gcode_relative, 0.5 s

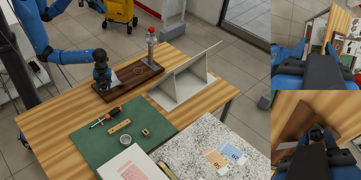R 360 -403 54, 0 -1 -100, -94 34 -1, 48. L 494 66 263, 54 -20 -82, 32 -85 42, 62. Base. Camera 195 -1421 1073, 23 66 -72, 94 -34 -1

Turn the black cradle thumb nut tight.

T1 G91 G1 X-1.1 Y-0.6 Z0.0 A0.4 B0.1 C62.5 S48.1
